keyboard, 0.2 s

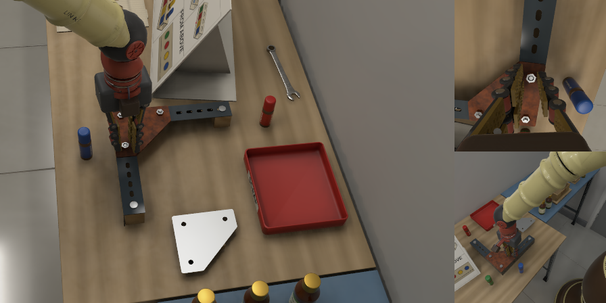R -91 1010 767, 0 100 1, -93 1 -36, 20. Camera 1079, 9 80 60, 99 -11 0

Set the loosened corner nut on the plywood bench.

> e17 x20
